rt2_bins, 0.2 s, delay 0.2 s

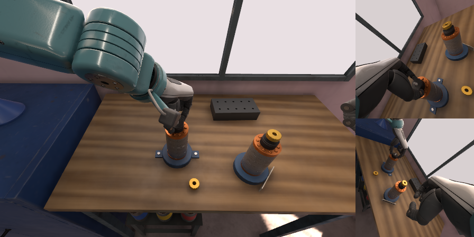R 333 -284 1075, 0 0 -100, 87 50 0, 5, tips 18 33 106, 18 62 107, 6 44 74. L 437 6 994, -1 0 -100, -81 59 1, 17, tips 14 -24 124, 15 -68 125, 6 -45 62. Base. Head 1 46. Camera 189 1 1267, 69 1 -72, 2 -100 0

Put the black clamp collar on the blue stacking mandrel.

0 128 128 128 128 128 128 242 128 128 128 128 128 128 128 128 128 128 128 128 128 128 128 194 128 131 128 128 126 128 128 128 128 128 128 128 128 128
